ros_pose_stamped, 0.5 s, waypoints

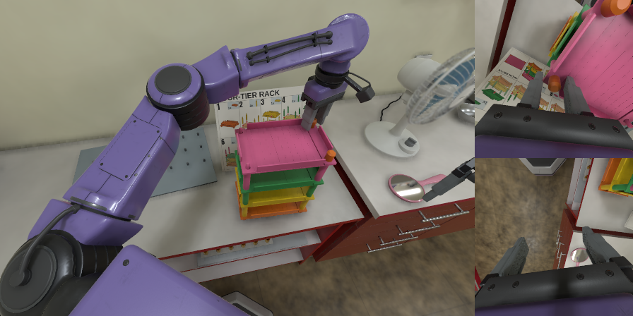R 401 -234 372, 0 0 -100, 56 83 0, 94. L 602 44 310, 0 0 -100, -84 55 0, 38. Base. Head 27 51. Camera 118 34 691, 56 28 -78, 45 -89 0
right_pose: {position: {x: 0.4006, y: -0.2336, z: 0.3721}, orientation: {x: -0.295, y: -0.956, z: -0.001, w: 0.001}}
right_gripper: {position: 0.0940}
left_pose: {position: {x: 0.6020, y: 0.0441, z: 0.3102}, orientation: {x: 0.475, y: -0.880, z: -0.002, w: 0.000}}
left_gripper: {position: 0.0377}
base: {forward: 0.0000, left: 0.0000, turn_left: 0.000}
head: {pan: 0.465, tilt: 0.891}

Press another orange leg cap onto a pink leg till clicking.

right_pose: {position: {x: 0.4005, y: -0.2335, z: 0.3721}, orientation: {x: -0.295, y: -0.956, z: -0.001, w: 0.001}}
left_pose: {position: {x: 0.5980, y: 0.0587, z: 0.3620}, orientation: {x: 0.475, y: -0.880, z: -0.002, w: 0.000}}
